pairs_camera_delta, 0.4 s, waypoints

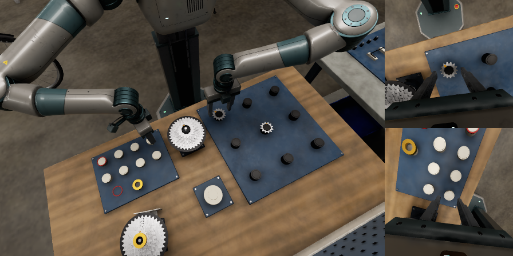R -183 31 818, 6 43 90, -56 -73 39, 53. L 118 -77 844, 6 43 90, 94 -32 9, 76. Base. Camera 799, -6 -43 -90

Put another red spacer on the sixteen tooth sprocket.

R: position x=+2 y=+20 z=+42 | L: position x=+2 y=+10 z=+22 | base forward=+0 left=+0 turn_left=+0.0
